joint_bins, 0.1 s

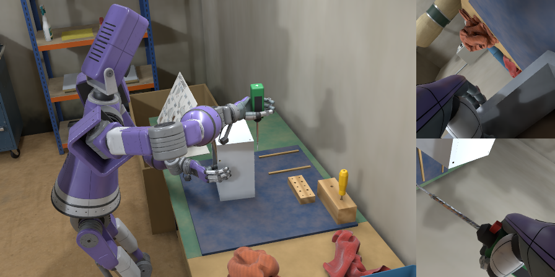R joints 137 54 -125 121 0 -37 18, 587 -152 1276, 97 -24 -6, 23 97 -6, 0, tips 16 46 120, 21 59 121, 5 47 123, -12 60 121. L joints 25 29 -57 109 -86 -18 15, 442 -39 994, 99 -8 14, 8 100 0, 46, tips 15 -16 124, 21 -77 125, 4 -78 125, -12 -77 122. Torso joints 511. Base. Camera 134 -1541 1999, 14 86 -49, 98 -20 -6

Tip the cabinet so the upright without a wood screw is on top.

128 128 128 128 128 128 128 0 128 128 128 128 128 128 128 128 128 128 128 128 129 127 129 126 128 129 129 123 128 128 128 128 128 128 128 128 128 128 128 128 128 128 128 128
